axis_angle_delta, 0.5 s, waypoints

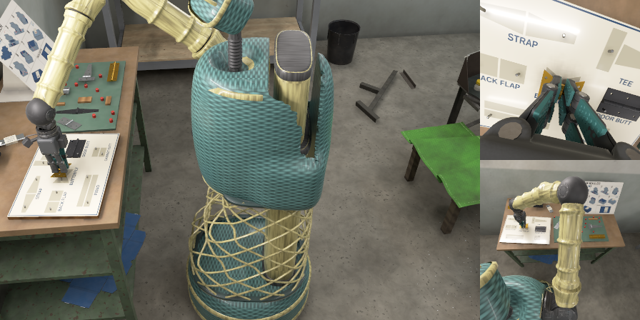R 643 146 64, -1 0 -100, 6 -100 0, 8. Base. Camera -41 1354 1208, 4 -74 -67, -100 -5 0

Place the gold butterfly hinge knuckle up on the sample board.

position: -0.1 0.0 -0.8; rotation: 0.34 -0.07 0.94 0.5; gripper: 0.5
